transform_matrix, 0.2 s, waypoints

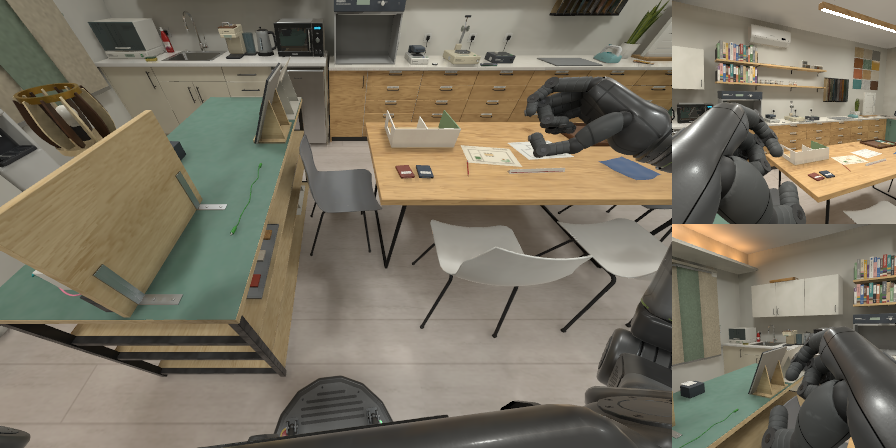R 385 -333 452, 39 79 -48, 79 -1 62, 15, tips 17 26 107, 17 68 108, 6 44 74, -10 40 66, -22 39 60. L 228 396 452, 24 -84 -48, -77 14 -62, 15, tips 17 -26 106, 17 -68 108, 6 -43 74, -10 -40 66, -22 -39 59. Base. Head -6 47. Camera 68 -9 605, 68 -7 -73, -10 -100 0
right matrix: -0.485 0.785 0.386 0.385 0.617 -0.005 0.787 -0.333 0.620 0.619 -0.482 0.452; gripper: 0.015; thumb: 0.017 0.026 0.107; index: 0.017 0.068 0.108; middle: 0.006 0.044 0.074; ring: -0.010 0.040 0.066; little: -0.022 0.039 0.060
left matrix: -0.587 -0.774 0.237 0.228 -0.522 0.138 -0.842 0.396 0.619 -0.618 -0.485 0.452; gripper: 0.015; thumb: 0.017 -0.026 0.106; index: 0.017 -0.068 0.108; middle: 0.006 -0.043 0.074; ring: -0.010 -0.040 0.066; little: -0.022 -0.039 0.059
base: 0.000 0.000 0.000
head: -0.098 0.820

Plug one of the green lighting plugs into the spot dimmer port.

right gripper: 0.016; thumb: 0.016 0.025 0.107; index: 0.017 0.069 0.107; middle: 0.006 0.044 0.073; little: -0.021 0.039 0.060
left matrix: -0.587 -0.774 0.236 0.228 -0.521 0.138 -0.842 0.396 0.620 -0.617 -0.484 0.452; thumb: 0.016 -0.025 0.107; middle: 0.007 -0.043 0.074; little: -0.021 -0.040 0.059
base: 0.072 -0.077 0.234
